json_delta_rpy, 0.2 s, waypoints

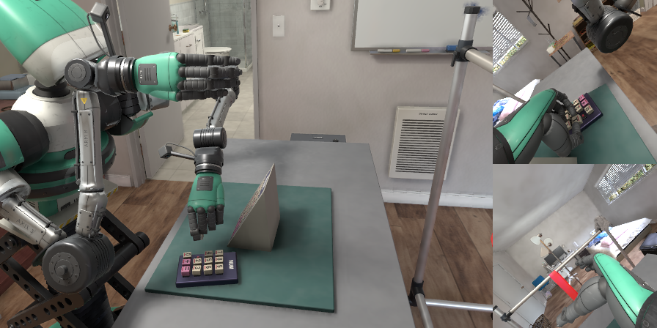R 498 8 440, 55 83 -13, 84 -53 15, 96, tips 15 -12 123, 21 106 124, 4 106 125, -13 107 122, -28 104 102. L 438 -8 69, 4 -14 -99, -38 91 -14, 5, tips 18 -32 107, 19 -60 108, 7 -45 64, -10 -42 57, -22 -41 52. Camera 837 -592 575, -39 81 -43, 91 42 -4

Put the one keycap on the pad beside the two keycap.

{"right": {"position": {"x": 0.0, "y": 0.1, "z": 0.2}}, "left": {"position": {"x": 7.2, "y": -21.7, "z": -6.3}, "rotation": {"roll": -0.7, "pitch": -0.9, "yaw": 5.0}, "grip": 0.00, "thumb": {"thumb_x": 0.2, "thumb_y": -4.0, "thumb_z": -2.1}, "index": {"index_x": 0.7, "index_y": 4.8, "index_z": -2.2}, "middle": {"middle_x": 0.0, "middle_y": -0.1, "middle_z": 0.0}, "ring": {"ring_x": -0.5, "ring_y": 0.5, "ring_z": 0.5}, "little": {"little_x": 0.3, "little_y": 0.0, "little_z": -0.1}}}
